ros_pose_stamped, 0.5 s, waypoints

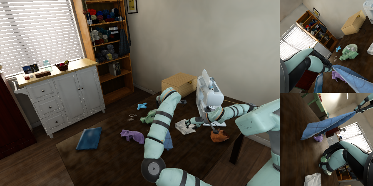R 579 -31 172, 41 -7 -91, 68 69 25, 22, tips 13 22 104, 18 57 106, 3 57 105. L 648 153 359, 25 -7 -97, -94 23 -26, 0, tips 10 -32 106, 19 -40 105, 4 -41 105. Base. Camera 84 600 845, 77 -44 -47, -54 -84 -8
right_pose: {position: {x: 0.5785, y: -0.0306, z: 0.1722}, orientation: {x: 0.391, y: 0.896, z: 0.052, w: 0.205}}
right_gripper: {position: 0.0222}
right_thumb: {thumb_x: 0.0128, thumb_y: 0.0219, thumb_z: 0.1043}
right_index: {index_x: 0.0178, index_y: 0.0569, index_z: 0.1056}
right_middle: {middle_x: 0.0035, middle_y: 0.0566, middle_z: 0.1050}
left_pose: {position: {x: 0.6484, y: 0.1531, z: 0.3588}, orientation: {x: -0.610, y: 0.782, z: -0.106, w: 0.078}}
left_gripper: {position: 0.0000}
left_thumb: {thumb_x: 0.0102, thumb_y: -0.0316, thumb_z: 0.1058}
left_index: {index_x: 0.0187, index_y: -0.0401, index_z: 0.1048}
left_middle: {middle_x: 0.0038, middle_y: -0.0406, middle_z: 0.1051}
base: {forward: 0.0000, left: 0.0000, turn_left: 0.000}

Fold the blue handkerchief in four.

right_pose: {position: {x: 0.5784, y: -0.0302, z: 0.1726}, orientation: {x: 0.395, y: 0.894, z: 0.053, w: 0.205}}
right_gripper: {position: 0.0223}
right_thumb: {thumb_x: 0.0128, thumb_y: 0.0221, thumb_z: 0.1043}
right_index: {index_x: 0.0178, index_y: 0.0574, index_z: 0.1059}
right_middle: {middle_x: 0.0035, middle_y: 0.0565, middle_z: 0.1051}
left_pose: {position: {x: 0.6486, y: 0.1531, z: 0.3596}, orientation: {x: -0.612, y: 0.780, z: -0.106, w: 0.078}}
left_thumb: {thumb_x: 0.0135, thumb_y: -0.0464, thumb_z: 0.1012}
left_index: {index_x: 0.0171, index_y: -0.0332, index_z: 0.1015}
left_middle: {middle_x: 0.0040, middle_y: -0.0373, middle_z: 0.1034}
base: {forward: -0.0002, left: 0.0000, turn_left: 0.000}
